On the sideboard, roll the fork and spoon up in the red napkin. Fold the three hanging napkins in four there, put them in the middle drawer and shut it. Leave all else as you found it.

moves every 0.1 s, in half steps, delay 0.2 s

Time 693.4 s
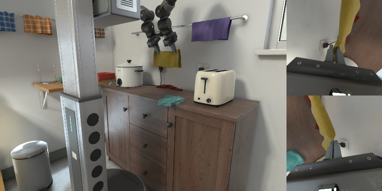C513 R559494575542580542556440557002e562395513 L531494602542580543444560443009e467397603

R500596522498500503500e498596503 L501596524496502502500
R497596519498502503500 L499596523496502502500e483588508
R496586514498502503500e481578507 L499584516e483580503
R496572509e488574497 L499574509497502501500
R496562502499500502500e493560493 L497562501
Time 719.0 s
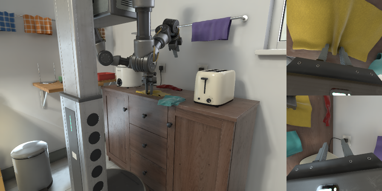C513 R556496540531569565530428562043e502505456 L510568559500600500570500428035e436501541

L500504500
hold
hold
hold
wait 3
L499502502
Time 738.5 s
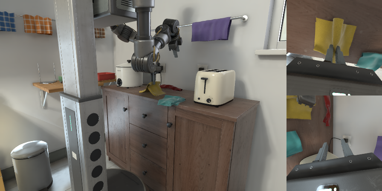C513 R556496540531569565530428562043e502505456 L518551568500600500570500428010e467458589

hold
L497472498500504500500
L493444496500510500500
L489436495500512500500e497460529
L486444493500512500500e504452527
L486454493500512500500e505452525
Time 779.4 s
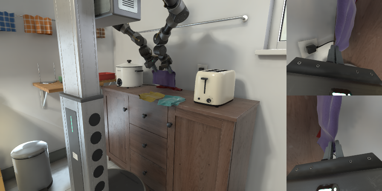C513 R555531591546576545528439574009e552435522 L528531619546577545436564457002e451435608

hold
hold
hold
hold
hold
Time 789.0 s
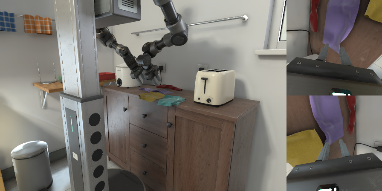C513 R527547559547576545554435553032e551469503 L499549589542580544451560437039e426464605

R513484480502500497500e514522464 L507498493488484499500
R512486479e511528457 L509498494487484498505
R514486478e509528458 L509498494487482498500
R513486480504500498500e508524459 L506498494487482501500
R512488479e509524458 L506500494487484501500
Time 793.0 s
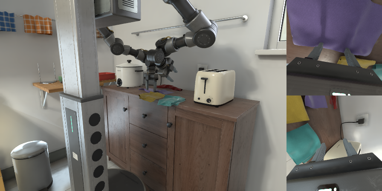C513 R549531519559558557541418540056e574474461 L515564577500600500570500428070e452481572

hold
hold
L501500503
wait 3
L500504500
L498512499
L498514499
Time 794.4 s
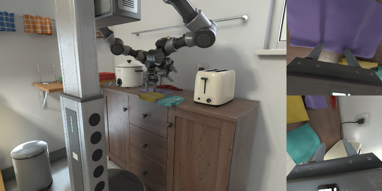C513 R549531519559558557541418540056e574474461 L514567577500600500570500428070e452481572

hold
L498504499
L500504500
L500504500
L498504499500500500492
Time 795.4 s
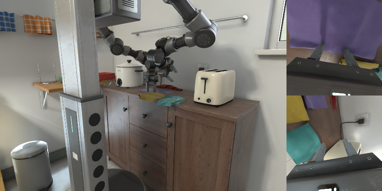C513 R549531519559557557541418540056e574474461 L514568577500600500570500428063e452482572

hold
hold
L498504499500500500493
hold
hold
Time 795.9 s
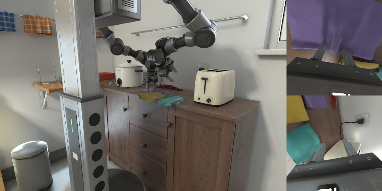C513 R549531519559557557541418540056e574474461 L515568577500600500570500428053e452482572

hold
L497504501499500502492
hold
hold
hold
L500502500500500500492
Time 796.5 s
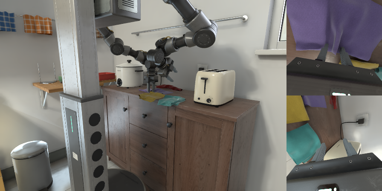C513 R549531519559557557541418540056e574474461 L515568577500600500570500428038e453481572

hold
L500504500
hold
L498504499500500500491
hold
hold
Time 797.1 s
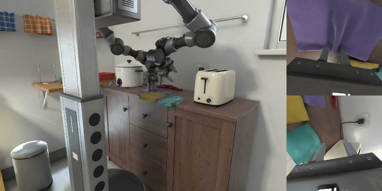C513 R549531519559557557541418540056e574474461 L515568577500600500570500428024e453481572

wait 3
L499502502500500500497
hold
L498504499500500500497
hold
L498504499500500500497
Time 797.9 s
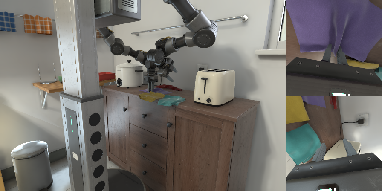C513 R549531519559557557541418540056e574474461 L515568577500600500570500428016e452482572

hold
hold
hold
L500504500500500500497
hold
L500504500498500499497
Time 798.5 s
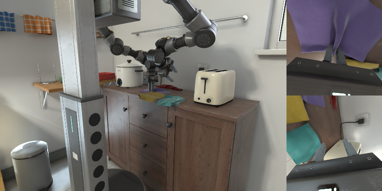C513 R549531519559557557541418540056e574474461 L514568577500600501570500428012e452482572

hold
L498504499
hold
L498504499500500500497
L498504499500500500506
L500504500500500500497
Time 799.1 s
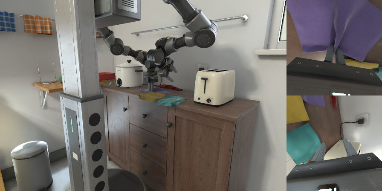C513 R549531519559557557541418540056e574474461 L514568577500600500570500428010e452482572

hold
L500502500500500500497
hold
hold
hold
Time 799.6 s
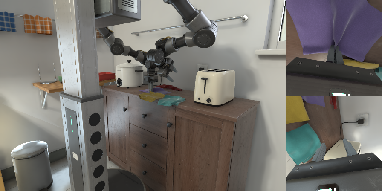C513 R549531519559557557541418540056e574474461 L515568577500600500570500428003e452482572

L498502499499500502506
hold
L500504500500500500500
hold
hold
hold
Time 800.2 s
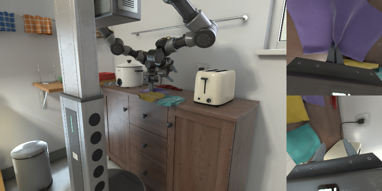C513 R549531519559557557541418540056e574474461 L515568577500600500570500428003e453481572

L500496500
L499490502
L499488502
L499488502
L500490500
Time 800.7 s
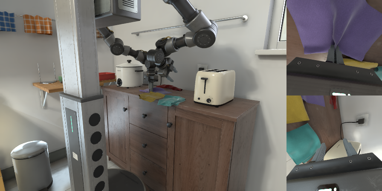C513 R549531519559558557541418540056e574474461 L514567577500600500570500428003e452482572

L500496500
hold
hold
L500500500500500500517
hold
hold
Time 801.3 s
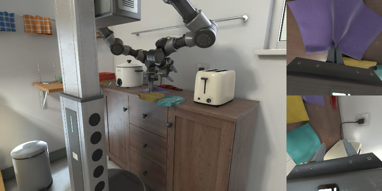C513 R549531519559558557541418540056e574474461 L514565577500600500570500428003e452482572

hold
hold
hold
L502498501500500500514
L504498505
L509498508500500500503
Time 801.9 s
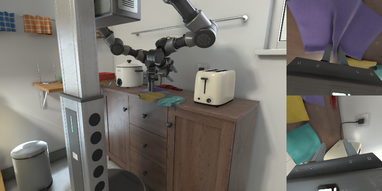C513 R549531519559558557541418540056e574474461 L514565578500600500570500428027e452481572

L516500513
L519500518500500500503
L523500520
L523500520
L521500519
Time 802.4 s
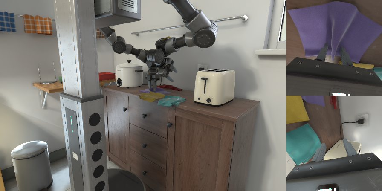C513 R549531519559558557541418540056e574474461 L518565581500600500570500428040e456478573

L516502515
L511504512
L507508507500500500503
L506510506
L503508502
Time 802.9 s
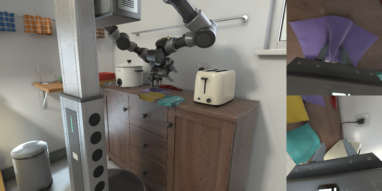C513 R549531519559558557541418540056e574474461 L523566585500600500570500428040e464472572

hold
L499502502
hold
L500500500
hold
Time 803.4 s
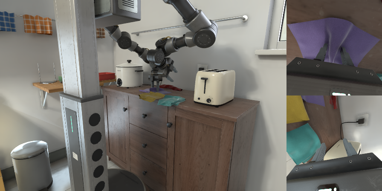C513 R549531519559558557541418540056e574474461 L523568586500600500570500428043e466471571

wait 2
L499500502500500500487
L497500501500500500475
L497500501
L496500502
L499500502
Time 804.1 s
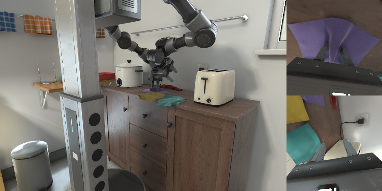C513 R549531519559558557541418540056e574474461 L523568586500600500570500428036e466471571

hold
hold
hold
L500500500500500500491
L500500500500500500491
L500500500500500500491
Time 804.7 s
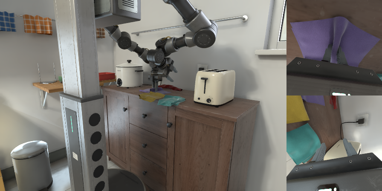C513 R549531519559558557541418540056e574474461 L523568586500600500570500428018e466471571

L500500500500500500494
L500498500500500500494
L500498500501500498495
L499500502501500498495
L497502501500500500495
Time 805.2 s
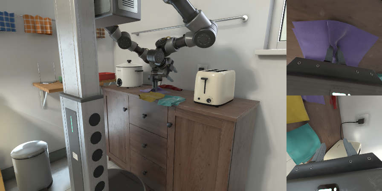C513 R549531519559558557541418540056e574474461 L523567586500600500570500428010e465471571

hold
hold
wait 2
L500488500
L500478500
L497472501
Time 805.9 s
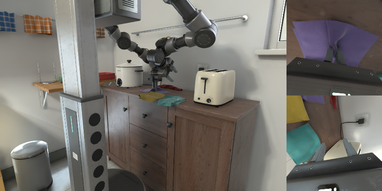C513 R549531519559558557541418540056e574474461 L523568586500600500570500428010e465471571

L497468501
L498464499
L497462498
L495458497
L495456497
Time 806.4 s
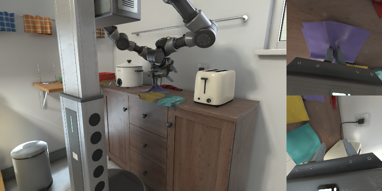C513 R549531519559558557541418540056e574474461 L523560586500600500570500428010e461473575

L497472498
hold
hold
hold
hold
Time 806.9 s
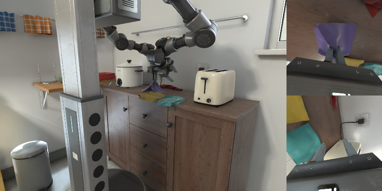C513 R549531519559557557541418540056e574474461 L522552586500600500570500428010e460473576

L497470498500506500500
L498444496501510498500e506482516
L508446498502508497500e512456537
L499470497500506500500e516436552
L487486498497504505500e509444544
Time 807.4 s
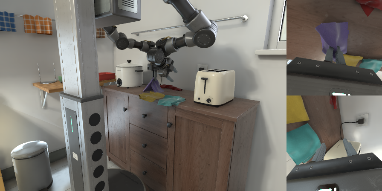C513 R549531519559558557541418540056e574474461 L522545585502600501566500425010e460472578

L484488499e502466530
L491484499497502501500e501476520
L494484498499504502500e499478516
L493480496500506500500e500476519
L488478492500508500500e495472526
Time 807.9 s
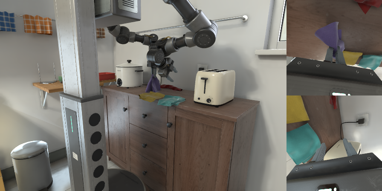C513 R549531519559557557541418540056e574474461 L520539585500600500564500423010e462459588

L484472492499514502500e493466529
L477478487499524502500e490474527
L472484481497532501500e486482524
L464490479497536501500e479488524
L457490474497538501500e477482528
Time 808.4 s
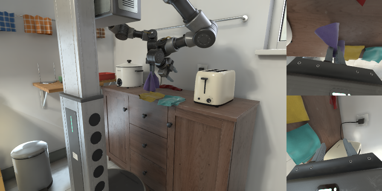C513 R549531519559558557541418540056e574474461 L515534581500600500549500413010e459452595

L454490472499538502500e481474528
L451492470498536503500e485470526
L448494466496536502500e485466526
L447496467496538502500e489464524
L449496469497538501500e493468517
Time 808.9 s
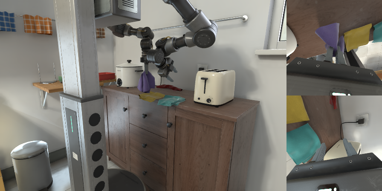C513 R549531519559558557541418540056e574474461 L504532575499600499520499402010e455448601

L454498472497534501500e497472512
L467498478497528501500e501472510
L475500483499524502500e508472506
L480500487499522502500e509474504
L481500485497522501500e503486502
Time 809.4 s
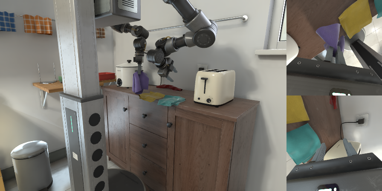C513 R549531519559557557541418540056e574474461 L492531567498600497489497401010e453439606

L481500485498520499500e498494503
L479500488498520499500
L477500487498520499500
L480502487497520501500
L481502485499522502500
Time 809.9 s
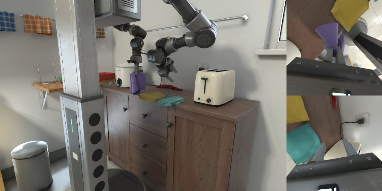C513 R549531519559557557541418540056e574474461 L487532564497600497470496405010e453436607

L480502487500522500500
L480502487498520499500
L480502487498520499500
L480502487500520500500
L480504487499520502500
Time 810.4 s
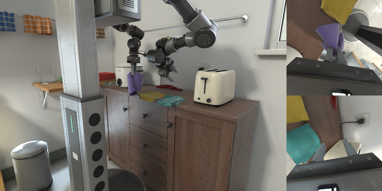C513 R549531519559558557541418540056e574474461 L482532560497600496451495413010e452436607

L480504487497520501500
L482504488498520499500
L480504487498522499500
L480504487498522499500
L480504487500520500500
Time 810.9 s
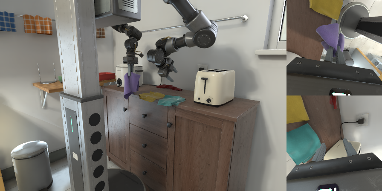C513 R549531519559558557541418540056e574474461 L476533557496600496436494424010e451438607

L482504488500520500500
L483504486499520502500
L483504486497520501500
L482506488498522499500
L482506488498520499500e502502497
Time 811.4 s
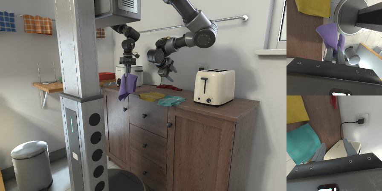C513 R549531519559558557541418540056e574474461 L471534553495600495422493438010e451440606

L488502492
hold
hold
hold
hold
